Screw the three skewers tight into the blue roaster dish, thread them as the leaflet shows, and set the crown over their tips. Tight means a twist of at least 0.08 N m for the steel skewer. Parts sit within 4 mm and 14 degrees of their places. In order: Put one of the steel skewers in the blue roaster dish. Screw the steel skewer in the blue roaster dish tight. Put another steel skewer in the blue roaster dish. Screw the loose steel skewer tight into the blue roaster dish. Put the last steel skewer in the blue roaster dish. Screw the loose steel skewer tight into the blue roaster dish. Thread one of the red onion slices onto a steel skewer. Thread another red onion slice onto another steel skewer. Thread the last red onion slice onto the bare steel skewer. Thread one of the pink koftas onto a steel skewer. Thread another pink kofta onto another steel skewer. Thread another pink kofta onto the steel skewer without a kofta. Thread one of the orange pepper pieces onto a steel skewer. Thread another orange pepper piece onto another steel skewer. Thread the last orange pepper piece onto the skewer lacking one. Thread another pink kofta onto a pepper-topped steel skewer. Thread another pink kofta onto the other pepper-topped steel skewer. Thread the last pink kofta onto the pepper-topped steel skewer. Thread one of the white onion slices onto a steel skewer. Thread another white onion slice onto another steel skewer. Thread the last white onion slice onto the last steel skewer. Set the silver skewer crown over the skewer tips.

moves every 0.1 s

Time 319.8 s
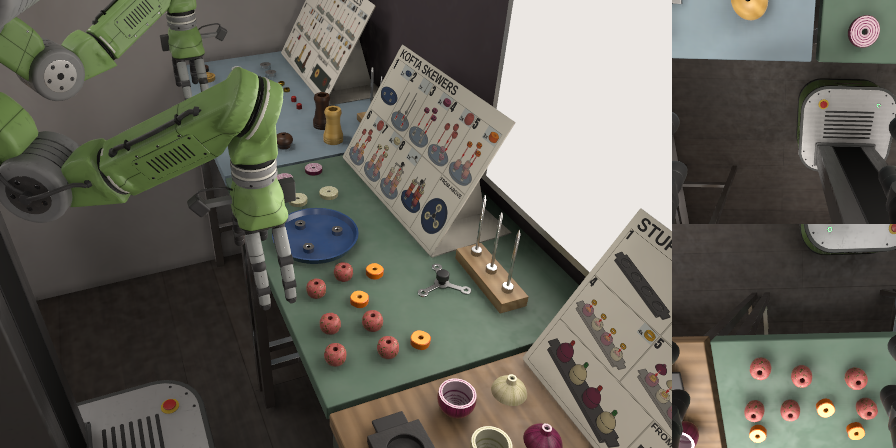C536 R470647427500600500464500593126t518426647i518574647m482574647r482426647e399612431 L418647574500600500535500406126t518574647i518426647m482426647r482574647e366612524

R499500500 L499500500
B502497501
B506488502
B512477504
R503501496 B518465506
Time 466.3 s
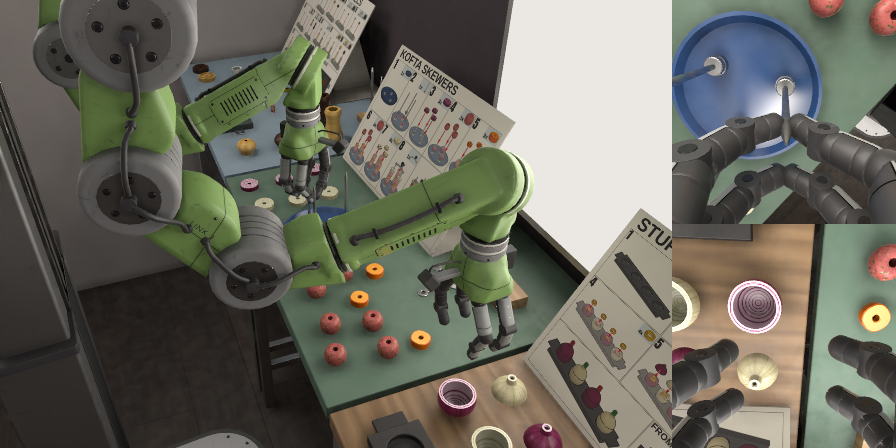C536 R545665411500600500458500591055t518464647i518536647m482536647r482464646e471619397 L483664501500600500439500420000t518509646i518493646m482496646r482506646e411626484

L503499504500542500500
L505499504500550500500t500488494i500519490m500518490r500483491
L506500503500554500500t500486494i500521489m500520489r500481490e505491501
L507500501500555500500t500486493i500522488m500521488r500480489
L507499499500555500500
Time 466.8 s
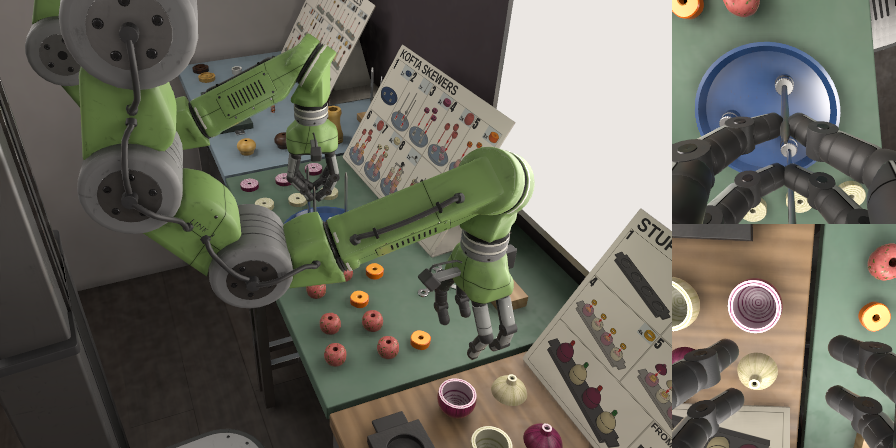C536 R545665411500600500458500591055t518464647i518536647m482536647r482464646e471619397 L487664503500600501400500500000t519508646i518492646m482496646r482506646e414623484

L507500498500555500500
L506500496500555500500
L505499495500555500500
L504500494499555500500
L503500493499555500500
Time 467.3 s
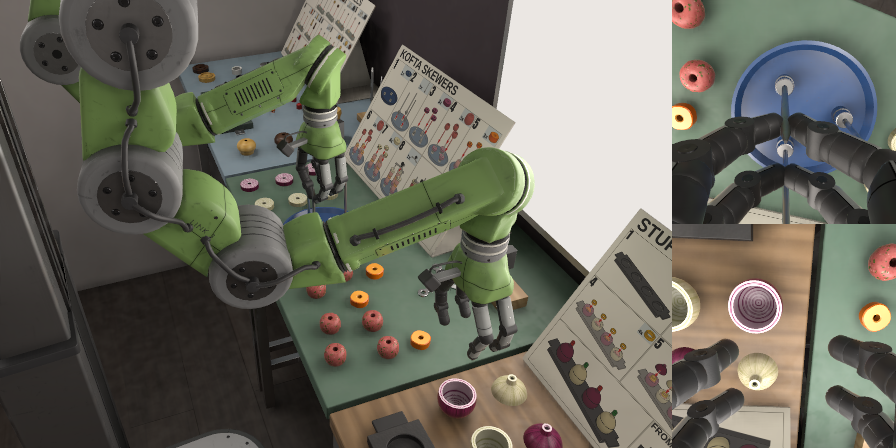C536 R545665411500600500458500591055t518464647i518536647m482536647r482464646e471619397 L490664500500600500446500584000t519508646i518493646m482496646r482506646e417620485

L501499492500555500500
L500500492500555499500
L498500492500555499500
L497499492500555500500
L495499493500556500500
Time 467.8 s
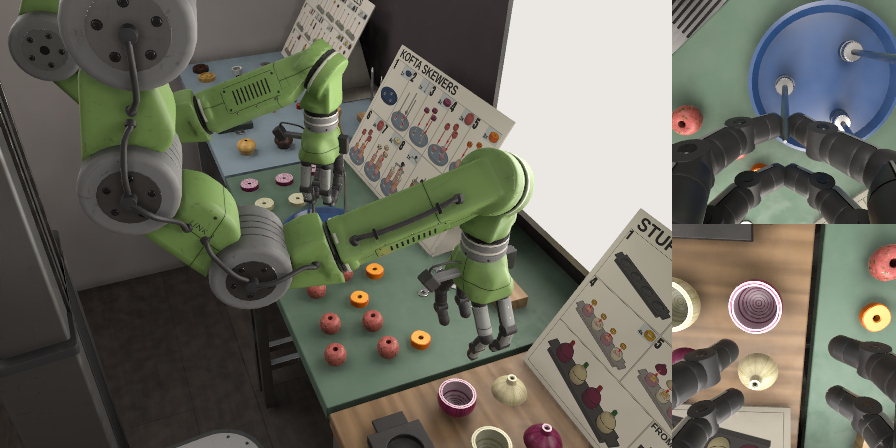C536 R545665411500600500458500591055t518464647i518536647m482536647r482464646e471619397 L490664495500600499542501591000t519508646i518492646m482496646r482506646e416617484

L494500494500555500500e493490499
L493500496500555500500
L492499497500555499500
L491499498500555499500
L491500500500555500500
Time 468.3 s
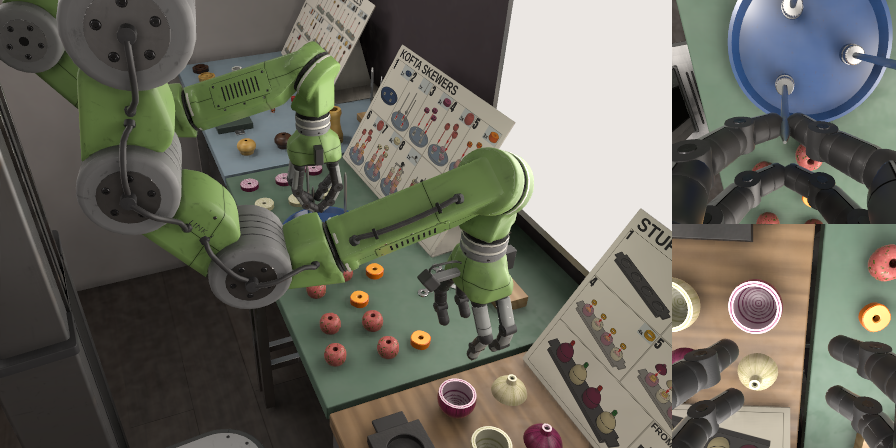C536 R545665411500600500458500591055t518464647i518536647m482536647r482464646e471619397 L487664493500600499599501514000t519508646i518492646m482496646r482506646e412613483

L491500501500555500500
L492499503500556499500i501523487
L492499505500556499500
L493500506501555499500
L494500507501555499500
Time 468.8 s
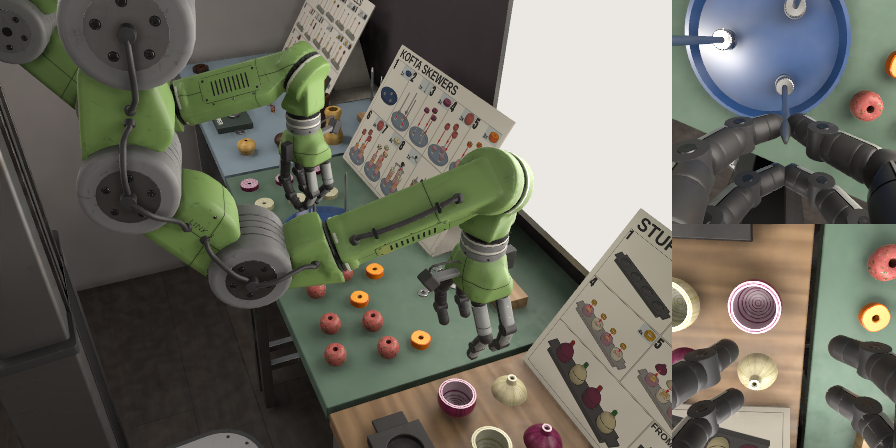C536 R545665411500600500458500591055t518464647i518536647m482536647r482464646e471619397 L483665495500600500565500424000t519508646i518493646m482496646r482506646e407609483

L496499508500555500500
L497499508500555500500
L499500508500554500500
L500500507500547500500
L500499505500536500500i501523487e501491500
